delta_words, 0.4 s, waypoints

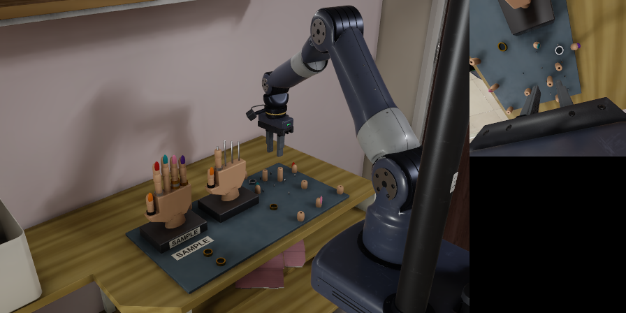R 111 615 1255, 0 100 0, -65 0 76, 33. Base. Camera 745, -1 45 89, 100 3 0

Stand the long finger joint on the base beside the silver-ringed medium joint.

R right 19 down 51 away 17 tipaway 0 B500500500
